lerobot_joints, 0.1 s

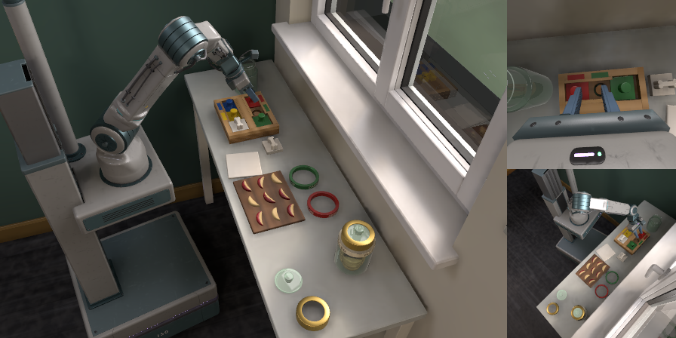R joints 41 36 69 124 96 -45 92, 554 76 91, 49 -8 -87, -17 -99 0, 36. Torso joints 395. Base. Camera -58 -1118 1079, 32 63 -71, 89 -46 -1
{"j1.pos": 41.2, "j2.pos": 36.0, "j3.pos": 68.8, "j4.pos": 124.2, "j5.pos": 95.8, "j6.pos": -44.8, "j7.pos": 92.1, "grip.pos": 33, "t1.pos": 395.2, "forward.pos": 0.0, "left.pos": 0.0, "turn_left.pos": 0.0}

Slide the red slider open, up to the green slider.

{"j1.pos": 37.4, "j2.pos": 36.5, "j3.pos": 69.7, "j4.pos": 122.7, "j5.pos": 98.7, "j6.pos": -47.9, "j7.pos": 92.7, "grip.pos": 33, "t1.pos": 394.3, "forward.pos": 0.0, "left.pos": 0.0, "turn_left.pos": 0.0}
